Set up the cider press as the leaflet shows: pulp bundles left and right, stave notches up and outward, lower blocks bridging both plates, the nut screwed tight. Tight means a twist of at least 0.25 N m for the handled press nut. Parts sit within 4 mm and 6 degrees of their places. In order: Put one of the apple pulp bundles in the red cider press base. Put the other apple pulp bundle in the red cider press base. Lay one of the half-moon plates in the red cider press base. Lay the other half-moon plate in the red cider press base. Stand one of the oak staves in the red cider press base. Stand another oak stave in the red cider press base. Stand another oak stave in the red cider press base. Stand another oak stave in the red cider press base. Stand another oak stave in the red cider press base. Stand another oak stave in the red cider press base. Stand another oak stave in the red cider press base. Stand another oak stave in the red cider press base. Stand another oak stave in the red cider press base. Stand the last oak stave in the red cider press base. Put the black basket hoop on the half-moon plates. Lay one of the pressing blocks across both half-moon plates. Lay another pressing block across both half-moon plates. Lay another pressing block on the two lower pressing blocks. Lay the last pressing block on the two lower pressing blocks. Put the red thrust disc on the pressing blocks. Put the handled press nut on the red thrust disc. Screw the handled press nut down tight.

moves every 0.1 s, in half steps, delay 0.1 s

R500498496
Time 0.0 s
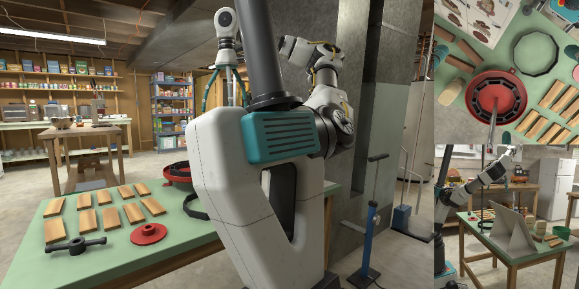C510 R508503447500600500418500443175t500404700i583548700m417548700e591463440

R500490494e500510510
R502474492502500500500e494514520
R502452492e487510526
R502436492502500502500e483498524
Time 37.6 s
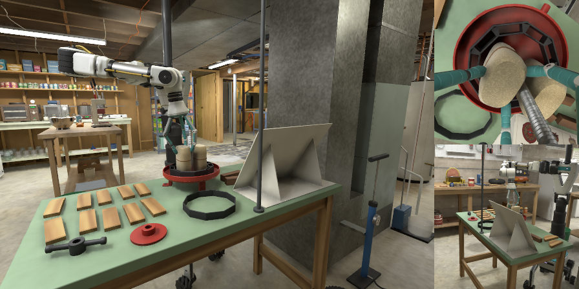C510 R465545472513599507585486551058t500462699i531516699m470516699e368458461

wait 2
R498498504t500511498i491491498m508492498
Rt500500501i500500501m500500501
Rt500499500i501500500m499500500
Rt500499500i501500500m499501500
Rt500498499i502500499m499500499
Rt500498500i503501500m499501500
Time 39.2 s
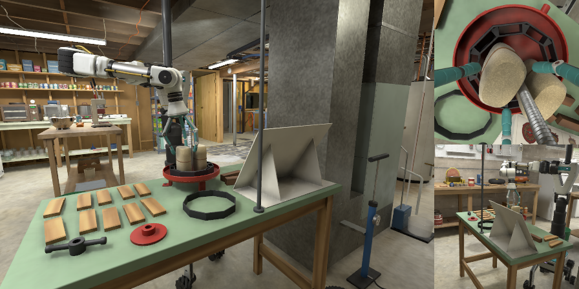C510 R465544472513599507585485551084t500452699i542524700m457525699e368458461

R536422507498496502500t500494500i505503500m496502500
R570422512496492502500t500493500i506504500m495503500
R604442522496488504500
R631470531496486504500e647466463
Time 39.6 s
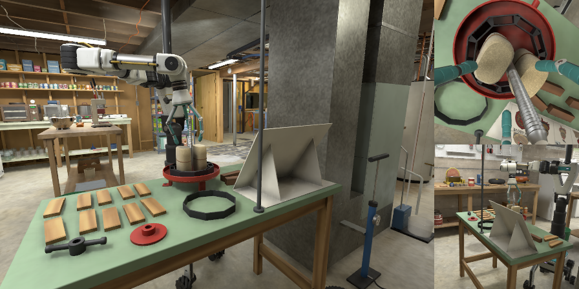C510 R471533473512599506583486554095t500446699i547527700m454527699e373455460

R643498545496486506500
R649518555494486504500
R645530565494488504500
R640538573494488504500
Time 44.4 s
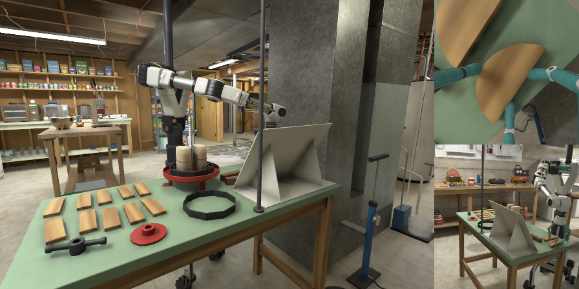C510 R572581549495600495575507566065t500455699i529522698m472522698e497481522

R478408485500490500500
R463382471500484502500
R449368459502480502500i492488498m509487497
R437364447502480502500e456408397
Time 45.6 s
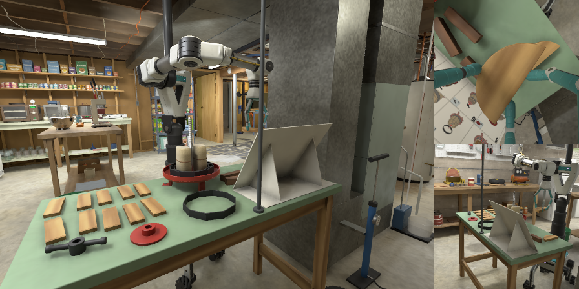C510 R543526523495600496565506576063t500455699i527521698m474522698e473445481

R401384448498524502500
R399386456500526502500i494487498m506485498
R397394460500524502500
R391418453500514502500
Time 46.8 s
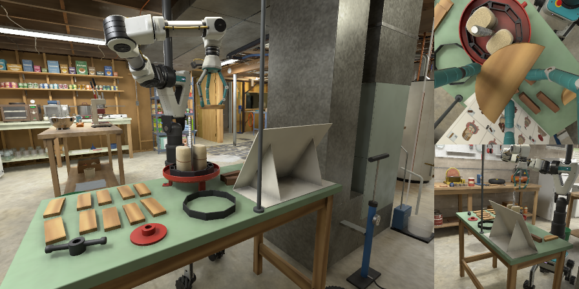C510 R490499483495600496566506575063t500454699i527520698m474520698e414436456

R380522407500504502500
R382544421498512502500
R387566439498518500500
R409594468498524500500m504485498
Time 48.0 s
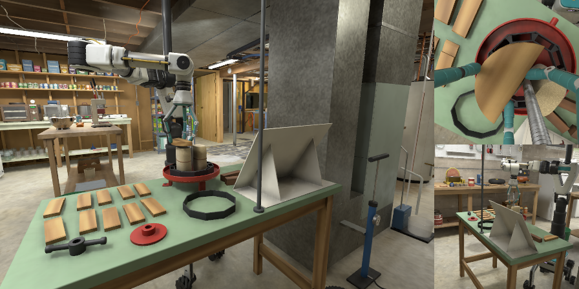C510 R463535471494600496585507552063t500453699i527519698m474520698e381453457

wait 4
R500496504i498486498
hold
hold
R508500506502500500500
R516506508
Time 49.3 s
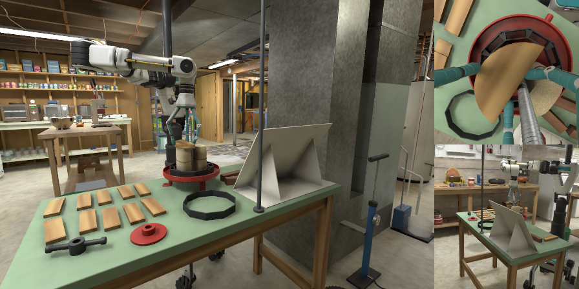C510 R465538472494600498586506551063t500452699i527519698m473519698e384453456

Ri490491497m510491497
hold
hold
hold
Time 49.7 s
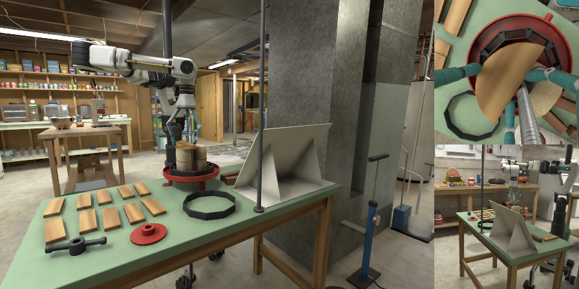C510 R465538473494600499586506551061t500454699i525521698m475521698e384453456

Rt500509499i496494499m504494499
Rt500499500i500499500m500499500
Rt500499500i501500500m499500500
Rt500499500i502501500m498501500
Rt500499500i503501500m497501500
Rt500498500i503501500m497501500
Rt500492500i513504501m487504501
Rt500490500i517505501m483505501
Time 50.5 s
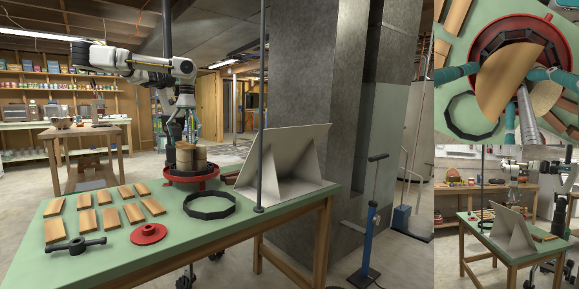C510 R465538473494600498586506551069t500450699i529523698m471523698e384453456

Rt500494501
Rt500500501i507502501m493501501
Rt500504500m497500500
Rt500504500i501500500
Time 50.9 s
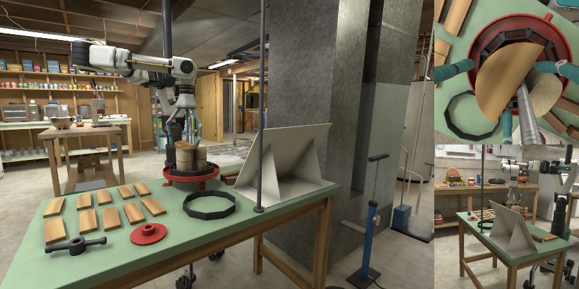C510 R465538473494600498586506551096t500443700i545527699m455527699e384453456

R500492502t500503500i501499500m499500500
R500482502
R500460502
R500432504
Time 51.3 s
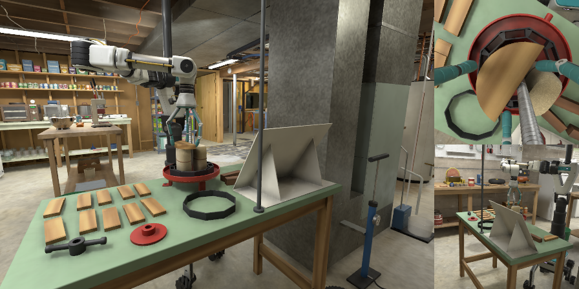C510 R466537472494600498586506551094t500447699i546527700m454527699e384453456

R500402504
R500376504
R500362504e498466504
R500358504e504460504
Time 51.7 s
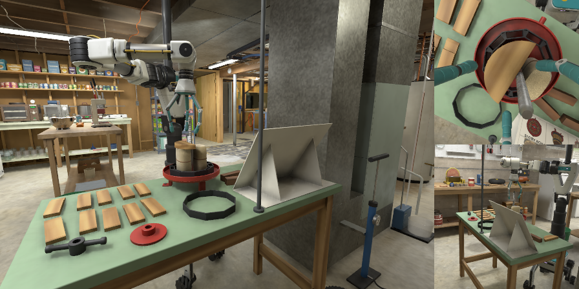C510 R466521472494600498586506551094t500447700i546527700m454527699e383451457

R500374504
R498402504
R498438504
R498466504
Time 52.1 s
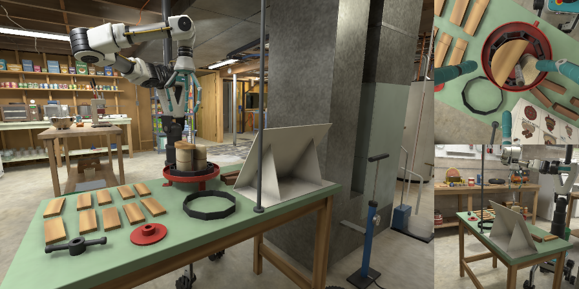C510 R466501473494600498586506551094t500447700i546527700m454527699e384444457

hold
hold
R500498502
hold
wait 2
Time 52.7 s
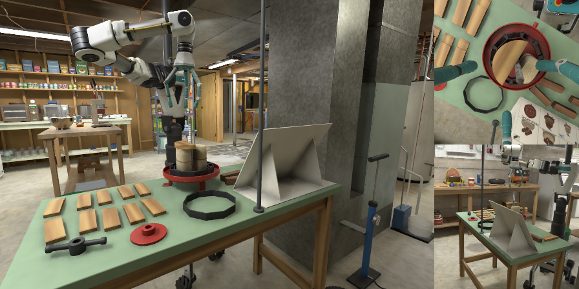C510 R465499472494600499586506551094t500447700i546527700m454527699e385443457

B496499502
B485496506
B470492512
B456489518
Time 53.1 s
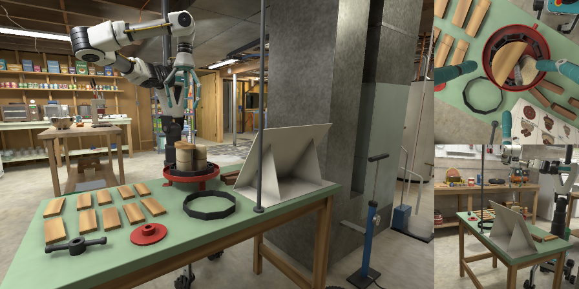C510 R464499474493600499585506552094t500447700i546527700m454527699e384443458

B447487522
B443486523
B445486522
B454489519
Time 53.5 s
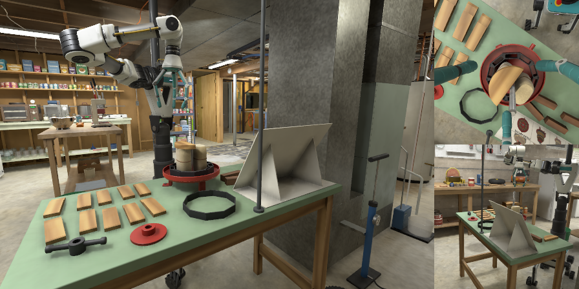C510 R449499484494600498582506557094t500447700i546527700m454527699e372444462

B467492513
B483496506
hold
hold
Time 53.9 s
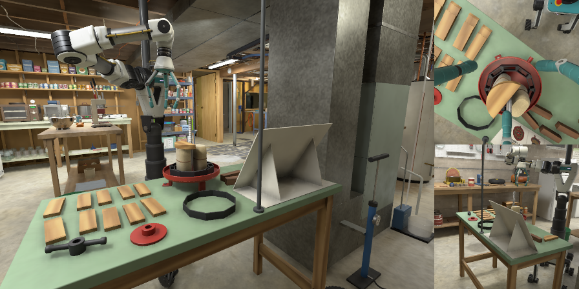C510 R441499489494600498580506560094t500447700i546527700m454527699e364443465

hold
hold
hold
hold
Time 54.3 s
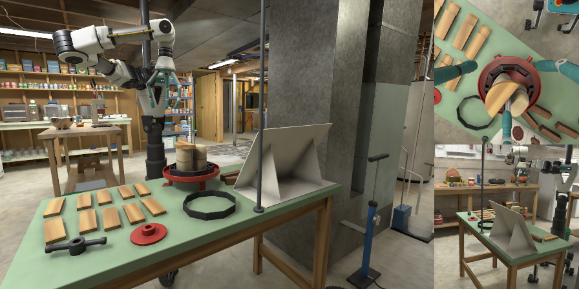C510 R442499489494600498580506560094t500447700i546527700m454527699e364443465

hold
hold
R512506508500498500500
R530518515t500499500i501501500m499500500
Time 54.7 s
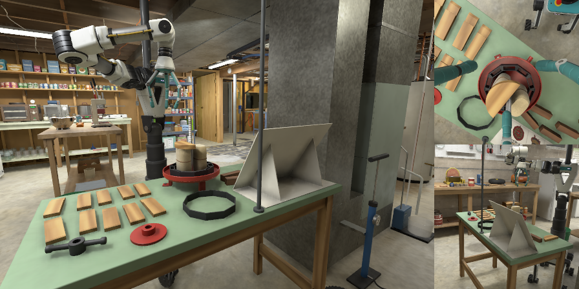C510 R442499489494600498580506560094t500447700i546527700m454527699e363443465

R559536525500494500500
R585552534500492500500
R607564543500490500500t500499500
R619572547500490498500
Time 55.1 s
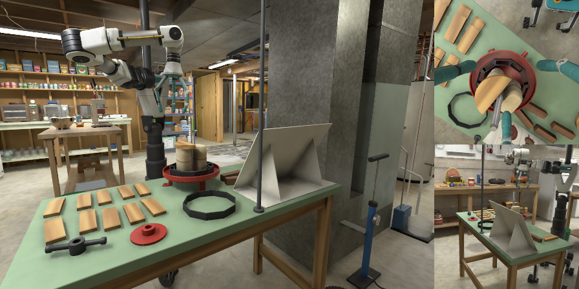C510 R452505492494600498578506562096t500446700i547527700m453527699e372443464

R625574549500492498500
R625572549500492496500e618510515
R625570551502494496500e620510523
R625568551502494496500e617516529
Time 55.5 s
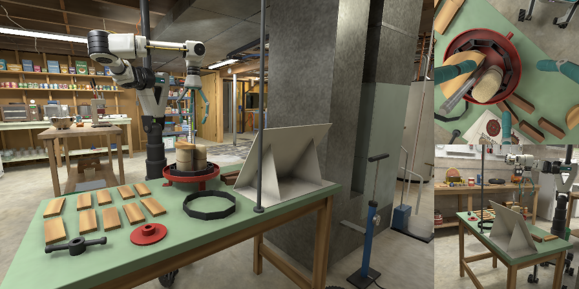C510 R473518500494600498575506566096t500445700i547527700m453527699e393443466

R625568555
R625566557500498496500
R625564561500500494500
R625562563
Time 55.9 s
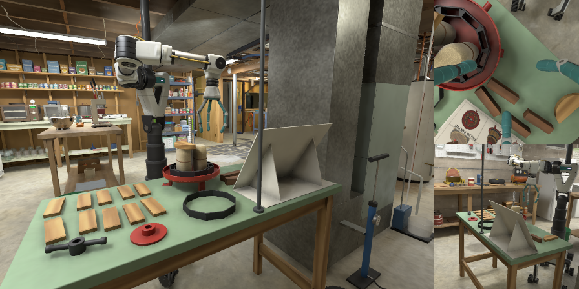C510 R494530508494600499574505568096t500445700i547527700m453527699e415446472

R622564567500502494500
R620564571500504494500
R616566575500506494500
R612566577500506494500
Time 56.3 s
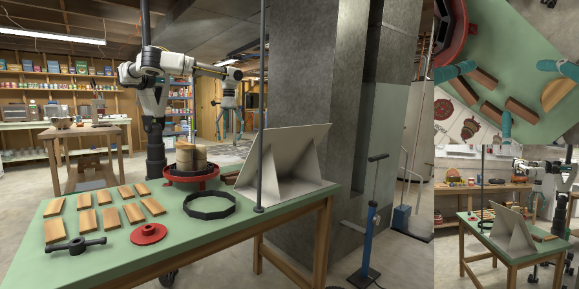C510 R515541519496600499575503567096t500445700i547527700m453527699e435453483

R608572579500508496500
R604578580500510496500
R596586580500512496500
R588592576500512494500
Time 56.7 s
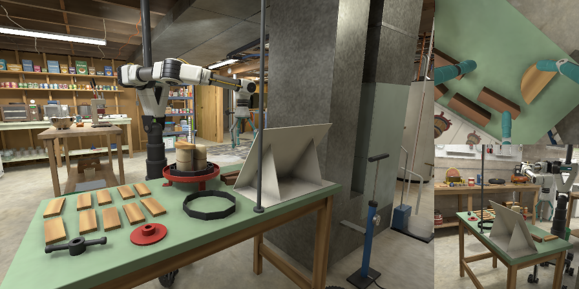C510 R533553532497600500578502563096t500445700i547527700m453527699e451461499

R574598568500512494500
R561596557498512494500
R541580543
R525558529498506496500
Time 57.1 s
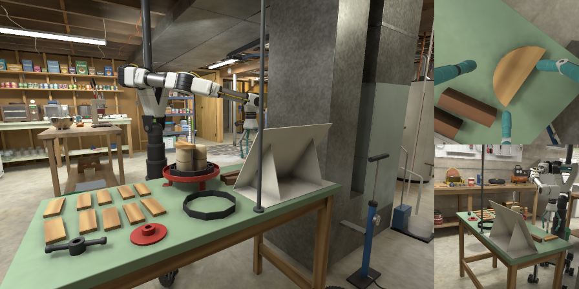C510 R546570543499600500582501557096t500445700i547527700m453527699e462473518

R512532514
R504514506500502498500
hold
hold
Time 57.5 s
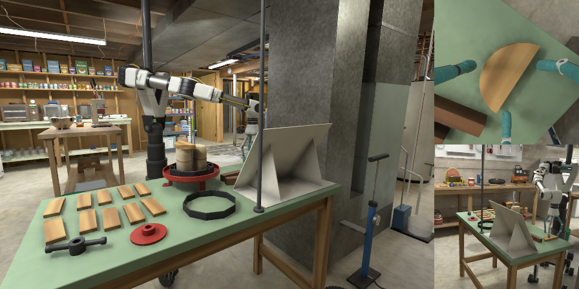C510 R548576545500600500583500556096t500445700i547527700m453527699e464478526

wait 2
R498510502
R498522502
R496532502
R498532504
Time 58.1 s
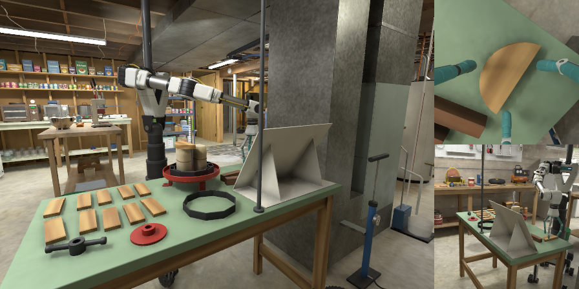C510 R548577545500600500583500556096t500445700i547527700m453527699e464479526

R498522504
R498510504t500503500i498499500m503499500
R498502502498500500500t500508500i493496500m507496500
Rt500512500i490494500m510494500
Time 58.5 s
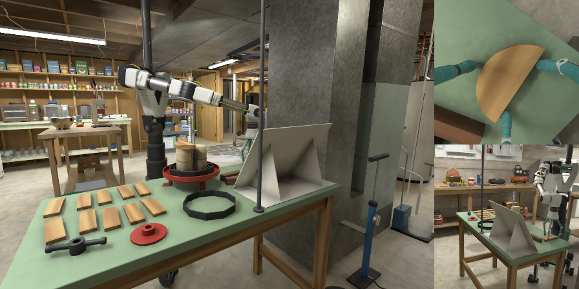C510 R548582546500600500583500556095t500446700i547527700m453527699e464482528

Rt500512500i490494500m510494500
Rt500500499i490494500m510494500
Rt500504499i497497499m503497499
Rt500512498i491492498m508492498
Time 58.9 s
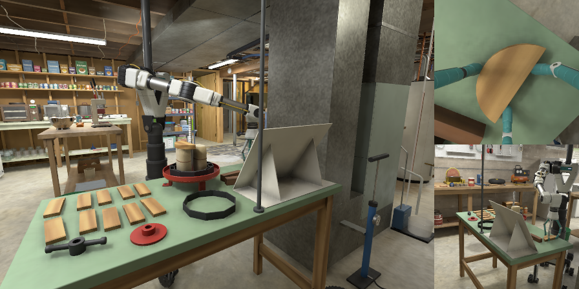C510 R548582545500600500583500556076t500454700i537523700m464523700e464482529

Rt500521497i487489497m513489497
R498494502t500521497i486487497m514487497
R496484502500498500500t500523497i486485497m515485497
R494470500500492500500t500521497i492485497m509484497
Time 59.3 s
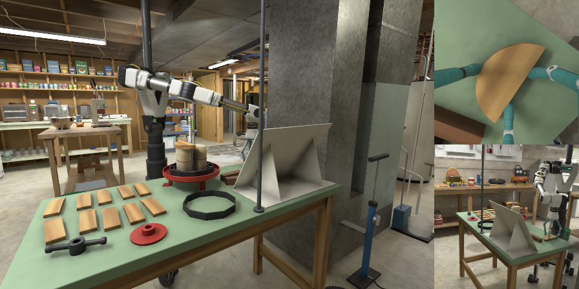C510 R548582545500600500583500556066t500455699i529522699m471521699e464482529

R486442494500474500500i494484497m505484497
R476416483500452500500i495483497m504484497
R459394465500422500500i496483497m503483497
R441384451500398502500i497483498m503484498
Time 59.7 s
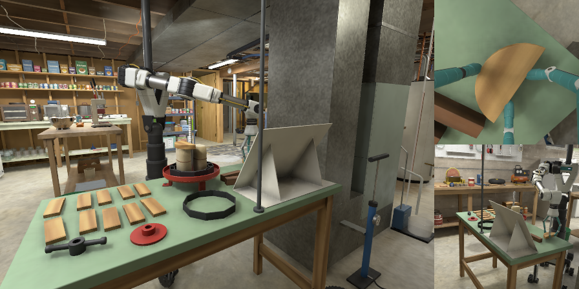C510 R547575544500600500576500565063t500454699i528521698m473520698e463477522

R423386436500382502500
R412394428500374502500i499483498m501484498
R406404420500372502500
R402412414500372502500e410444396
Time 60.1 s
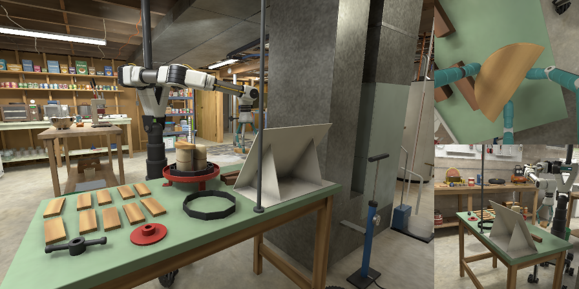C510 R536557534501600499524500597064t500453699i528520699m472519698e454465503

R398420412500372502500
R396428408500372504500
R394434408500372502500
R394438404500372502500
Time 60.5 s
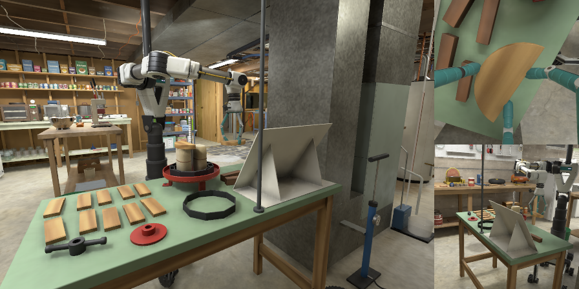C510 R519543519501600500452501588064t500453699i529519699m472519698e437456485

R390446403498372502500
R390452401498370502500
R388462399498370502500
R390474399500374502500e373496453
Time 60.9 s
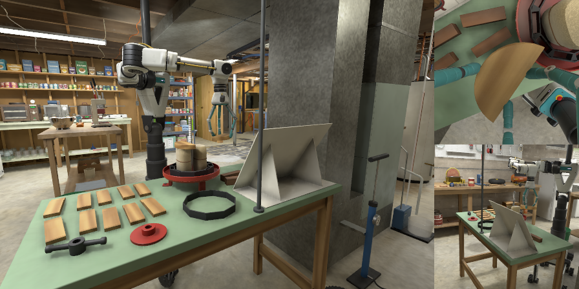C510 R501534503501600500405501533064t500453699i529519699m472519698e417452473

R396492406500386502500e383502463
R410510418500402502500e399506474
R433520440500428502500
R455520461500454500500
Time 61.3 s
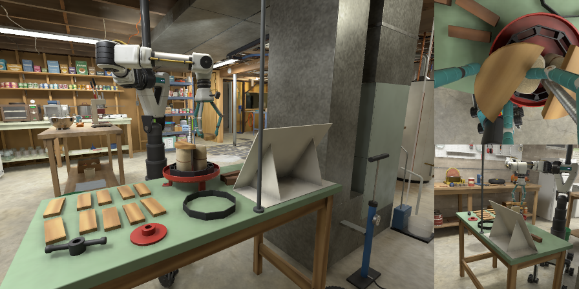C510 R484532486500600500406501467064t500453699i529519699m472519698e397452466

R476514481
R490506494498492500500
hold
hold
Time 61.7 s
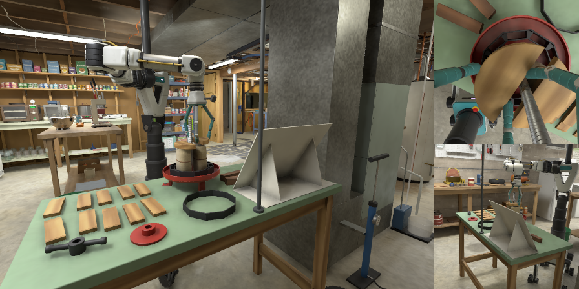C510 R478535481501600501414501448064t500453699i529519699m472519698e391453464

hold
hold
R492502500500500502500
R486506498500498502500
R484512498
